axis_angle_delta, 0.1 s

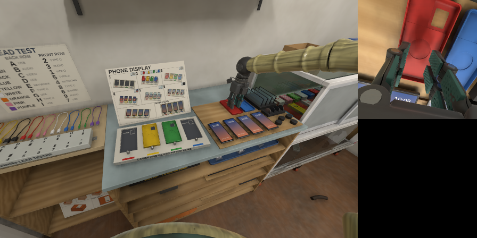R 857 -329 899, 0 0 -100, 33 -95 0, 36. Base. Camera 134 -1 1391, 76 1 -65, 1 -100 0

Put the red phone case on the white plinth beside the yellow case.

position: 1.1 0.4 -1.0; rotation: -0.67 0.74 0.00 0.7
base: 0.0 0.0 0.0
